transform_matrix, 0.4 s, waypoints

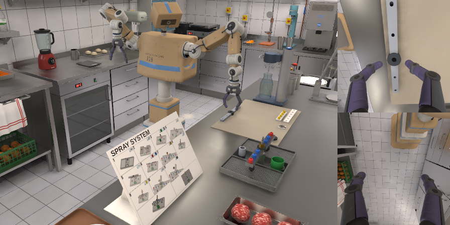R 288 -192 289, 0 0 -100, 0 100 0, 126, tips 0 -74 146, 0 74 147. L 101 592 59, 0 0 -100, 1 100 0, 52, tips 0 35 146, 0 -34 146. Base. Camera 1772 1222 774, -76 -51 -40, -56 83 1
right matrix: -1.000 0.001 -0.002 0.288 0.001 1.000 0.000 -0.192 0.002 0.000 -1.000 0.289; gripper: 0.126; thumb: 0.000 -0.074 0.146; index: 0.000 0.074 0.147
left matrix: -1.000 0.012 -0.002 0.101 0.012 1.000 -0.001 0.592 0.002 -0.001 -1.000 0.059; gripper: 0.052; thumb: 0.000 0.035 0.146; index: 0.000 -0.034 0.146
base: 0.000 0.000 0.000

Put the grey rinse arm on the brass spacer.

right matrix: -1.000 0.001 -0.003 0.288 0.001 1.000 -0.001 -0.192 0.003 -0.001 -1.000 0.289
left matrix: -1.000 0.012 -0.002 0.101 0.012 1.000 0.000 0.591 0.002 0.000 -1.000 0.033; thumb: 0.000 0.036 0.146; index: 0.000 -0.035 0.146
